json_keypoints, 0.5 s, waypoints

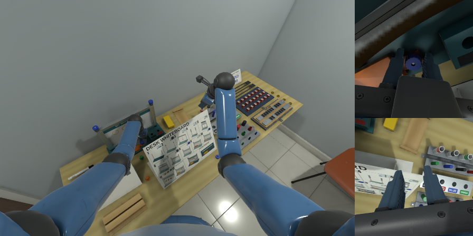R 659 -136 349, 38 20 -90, 82 -52 23, 33. L 607 232 38, 0 1 -100, -8 -100 -1, 33. Base. Head 0 52. Camera 106 0 918, 62 0 -78, 0 -100 0
{"right": {"points": [613.0, -160.1, 457.0, 637.2, -122.8, 342.5, 680.4, -150.0, 354.9]}, "left": {"points": [607.2, 231.6, 158.4, 604.6, 205.8, 38.3, 609.0, 258.9, 38.6]}, "base": [0.0, 0.0, 0.000], "head": [-0.001, 0.900]}

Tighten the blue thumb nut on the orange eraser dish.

{"right": {"points": [612.9, -160.1, 457.0, 637.1, -122.8, 342.5, 680.3, -150.0, 354.9]}, "left": {"points": [607.5, 230.6, 158.8, 603.8, 212.8, 38.8, 610.4, 249.6, 38.9]}, "base": [0.1, -0.1, 0.000], "head": [0.000, 0.902]}
